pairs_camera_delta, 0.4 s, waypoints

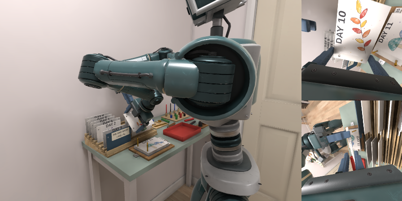R -109 1 952, 44 88 -19, -60 44 66, 17. L -90 101 883, -51 58 64, 53 80 -30, 104. Base. Camera 452, -1 -97 -23

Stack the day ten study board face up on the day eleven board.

R: position x=-24 y=+25 z=-27 rotation rx=+9.7 ry=-2.6 rz=+10.6 | L: position x=+40 y=+32 z=-11 rotation rx=-16.1 ry=+7.7 rz=-19.4 grip=-9 | base forward=-1 left=+0 turn_left=-0.1
